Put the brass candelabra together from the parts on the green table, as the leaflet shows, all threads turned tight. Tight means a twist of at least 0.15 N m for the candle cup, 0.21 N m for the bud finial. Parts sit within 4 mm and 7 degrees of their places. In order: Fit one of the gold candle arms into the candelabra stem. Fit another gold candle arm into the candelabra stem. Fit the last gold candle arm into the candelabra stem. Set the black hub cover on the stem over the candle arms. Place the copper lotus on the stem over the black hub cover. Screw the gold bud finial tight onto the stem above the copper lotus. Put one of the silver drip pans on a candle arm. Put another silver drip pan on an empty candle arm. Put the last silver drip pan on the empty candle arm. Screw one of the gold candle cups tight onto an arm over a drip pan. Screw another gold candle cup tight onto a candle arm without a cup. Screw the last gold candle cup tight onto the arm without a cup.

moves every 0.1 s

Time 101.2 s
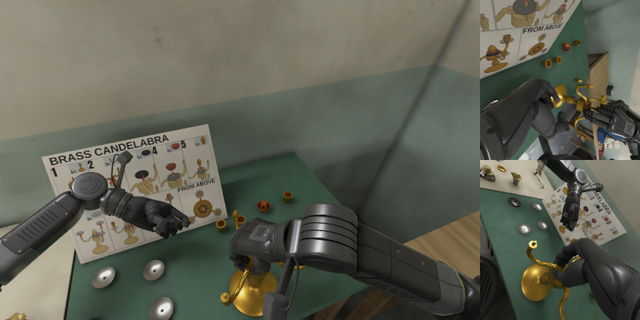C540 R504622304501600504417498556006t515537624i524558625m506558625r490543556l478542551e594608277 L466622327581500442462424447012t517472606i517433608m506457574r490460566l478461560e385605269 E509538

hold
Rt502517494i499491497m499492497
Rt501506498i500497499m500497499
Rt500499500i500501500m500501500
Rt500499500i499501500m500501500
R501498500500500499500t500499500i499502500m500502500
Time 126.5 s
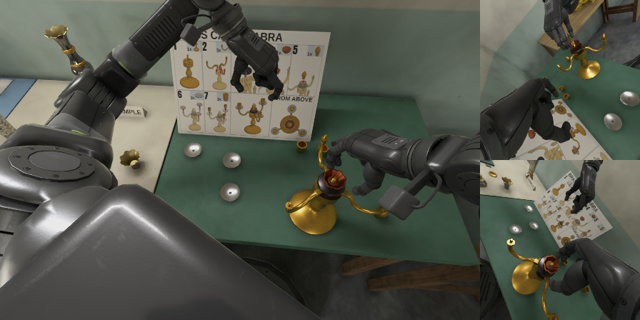C559 R548605300499600502454497589048t515515624i524579626m507578626r490540566l478540559e607601232 L507602351500600499408500539040t515491616i515416617m506456574r490460566l479461559e426587332 E535557

R536508497500477500500t500505500i500495500m500495500
R541521496500472499500t500503499m500498499
R542531496500470499500t500510499i500494499m500495499r500500498l501500499
R542540497500468499500t501516497i499491498m500492498r500500497l501500497
R541542497500468499500t500498501i500501500m500501501r500500501l500500501
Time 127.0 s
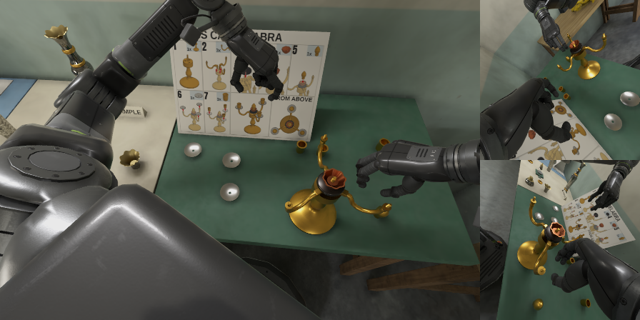C559 R568618299499600501416498555023t516530623i523568624m507568624r490540564l479540557e613599220 L506602351500600499408500540040t515491616i515416617m506456574r490460566l479461559e425587332 E535557

R539543497500468499500i500504501m500504501r500500502
R536539497500470499500l500500502
R531534497500474499500
R524526497500480499500
R517518498500486499500
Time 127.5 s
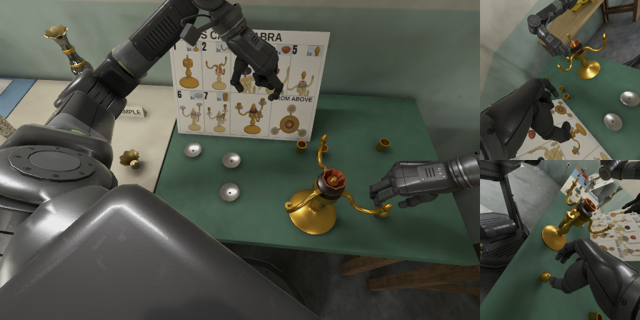C559 R584635298499600500401499515038t515520625i523573626m507573625r490540566l479540560e612599222 L506602351500600499408500539040t515491616i515416617m506456574r490460566l479461559e425587332 E535557

R509509499500491499500
R504503499
hold
hold
R500504499
R501509499
